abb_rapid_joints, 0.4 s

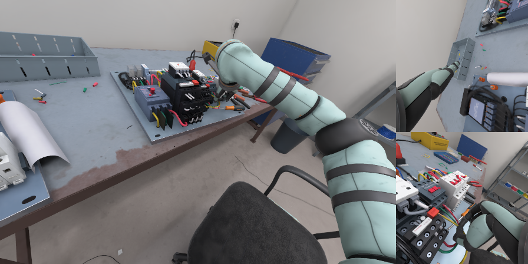R joints 110 77 -62 91 104 -127 162, 711 -362 66, 29 11 -95, 21 -98 -5, 0, tips 15 33 90, 16 44 91, 6 38 52. L joints 137 64 -64 80 122 -128 74, 676 209 233, -5 27 -96, -98 15 9, 24, tips 47 -87 63, 22 -121 81, 4 -127 89. Torso joints 12. Base. Head -28 15. Camera 347 -44 315, 61 -45 -65, -41 -88 24
T_ROB_R: MoveAbsJ [110.0,77.4,-62.0,91.0,104.0,-127.1,162.5], vmax, fine, tool0;
T_ROB_R: g_MoveTo 0.0;
T_ROB_R: Set_thumb [15.5,32.6,90.1];
T_ROB_R: Set_index [15.9,43.8,91.4];
T_ROB_R: Set_middle [5.7,38.2,51.8];
T_ROB_L: MoveAbsJ [137.4,64.0,-63.6,80.1,122.5,-127.7,73.9], vmax, fine, tool0;
T_ROB_L: g_MoveTo 24.0;
T_ROB_L: Set_thumb [46.9,-87.0,62.9];
T_ROB_L: Set_index [22.2,-120.6,81.2];
T_ROB_L: Set_middle [3.7,-126.6,88.7];
Set_torso [11.7];
Set_base [0.0,0.0,0.0];
Set_head [-28.1,15.0];

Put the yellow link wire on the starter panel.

T_ROB_R: MoveAbsJ [110.8,76.0,-62.6,88.4,105.5,-128.3,163.6], vmax, fine, tool0;
T_ROB_R: Set_thumb [16.7,41.9,83.7];
T_ROB_R: Set_index [17.9,35.0,85.6];
T_ROB_R: Set_middle [5.7,38.2,51.7];
T_ROB_L: g_MoveTo 24.3;
T_ROB_L: Set_thumb [47.4,-87.1,62.8];
T_ROB_L: Set_index [22.1,-120.5,80.8];
T_ROB_L: Set_middle [3.7,-129.1,84.9];
Set_base [0.0,-0.1,0.0];
Set_head [-28.0,15.1];
